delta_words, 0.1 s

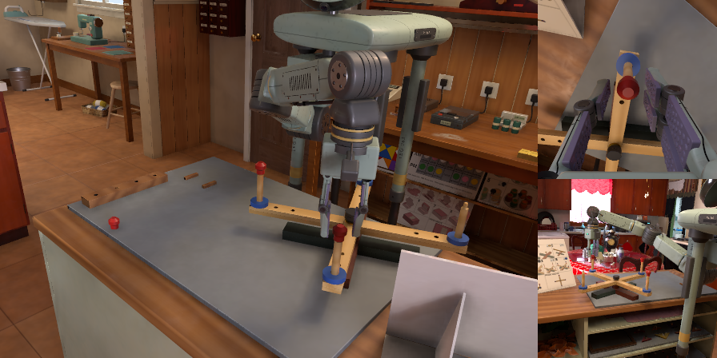R 135 365 643, 0 100 0, -99 0 17, 38. Base. Camera 556, 2 41 91, 100 -4 0

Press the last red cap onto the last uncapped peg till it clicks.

R right 0 tipaway 0 B500500500
